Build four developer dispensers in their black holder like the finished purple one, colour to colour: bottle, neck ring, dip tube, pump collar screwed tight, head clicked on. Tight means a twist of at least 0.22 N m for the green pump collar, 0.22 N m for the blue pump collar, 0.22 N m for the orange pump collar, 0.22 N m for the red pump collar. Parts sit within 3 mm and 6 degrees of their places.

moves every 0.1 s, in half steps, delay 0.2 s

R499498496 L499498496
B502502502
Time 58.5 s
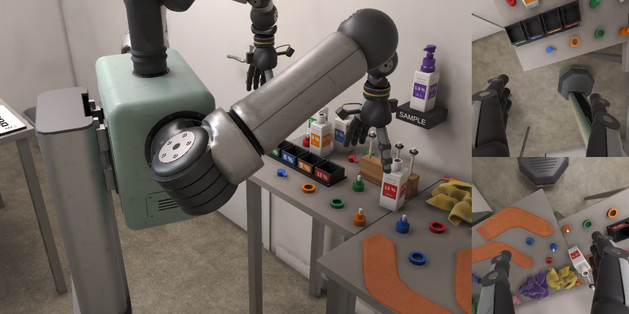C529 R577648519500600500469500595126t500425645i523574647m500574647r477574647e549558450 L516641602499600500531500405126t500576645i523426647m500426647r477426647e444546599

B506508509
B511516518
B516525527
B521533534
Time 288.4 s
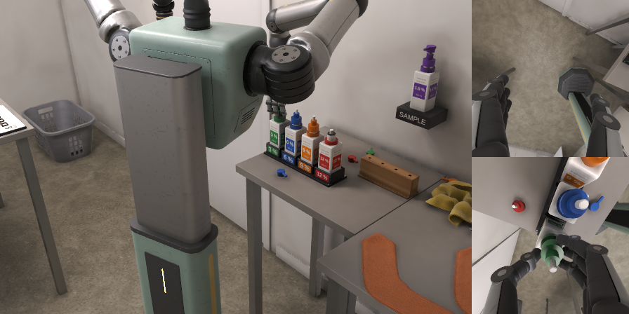C529 R533673649500600500449500414031t500477645i523518646m500526647r477519646e573573593 L435641689500600499585500447126t500576645i523426647m500426647r477426647e382547640

R502500495500608500500t500501499e496500501
R500500496500608500500i500501500m500496499e498498501
R499498496500610500500t500503499m500494499e499504503
R500498496500608500500t500507499i500499500m500493499r500498500e499504503
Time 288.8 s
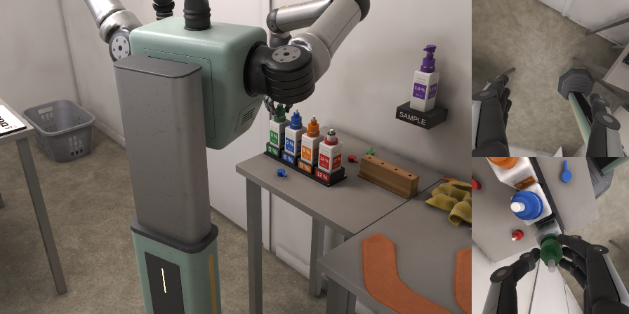C529 R533673648500600500402500479032t500476645i523519646m500525647r477521646e574575593 L435641689500600499585500447126t500576645i523426647m500426647r477426647e382547640

R500500496500608500500t500511497i500496499m500491498r500496499e497504503
R500500496500608500500t500514495i500494498m500489497r500494498e498500501
R499498496501606502500t500511497i500496499m500491498r500496500e498500501
R499498496501608502500t500507498i500499500m500491498r500499500e497504503
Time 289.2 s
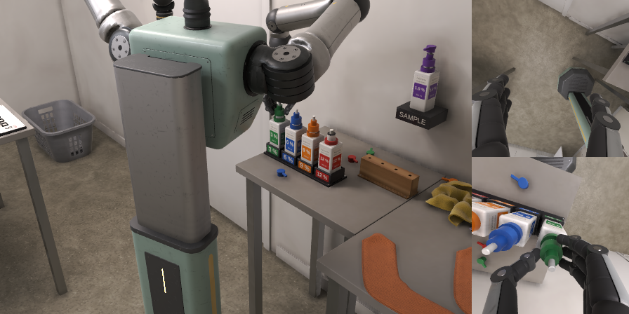C529 R533673648501600500419501558030t500477645i523518646m500525647r477519645e574575593 L435641689500600499585500447126t500576645i523426647m500426647r477426647e382546640

R499500496500608500500t500504499i500501500m500492498r500502501e500512504
R500500496500610500500t500503500i500502501r500503501e497502503
R501500497500598500500t500501500i500503501m500493499r500503501
R499500498500580500500m500494499e501508502
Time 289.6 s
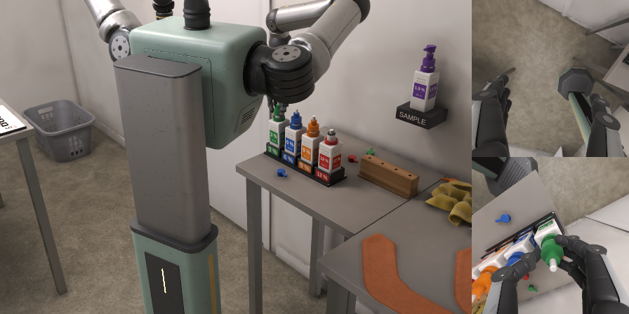C529 R533673648500600500485500599030t500478645i523516645m500526647r477517645e575576593 L435641689500600499585500447126t500576645i523426647m500426647r477426647e382546640

R500500496500552500500t500501499i500501500m500497499r500501500
R500498496500526500500i500498499m500501500r500499499
R499498498500510500500t500501499i500499499
Rt500500499m500501500r500500499
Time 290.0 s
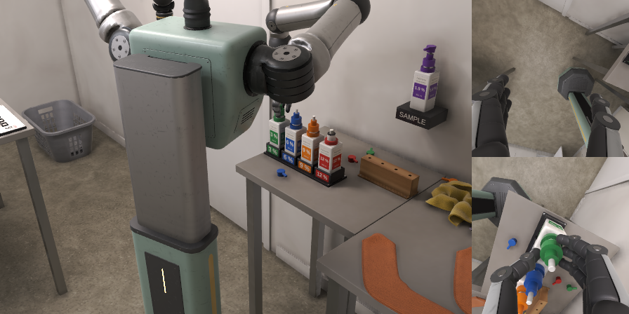C529 R533674648501600500536500593032t500476645i523518646m500526647r477519646e575577593 L435641689500600499585500447126t500576645i523426647m500426647r477426647e382546640

Rt500499500i500501500m500501500r500501500
Rt500498500i500502500m500501500r500502500
Rt500494501i500506501m500505500r500506501
Rt500493500i500511501m500506499r500510501
Rm500504499r500509501
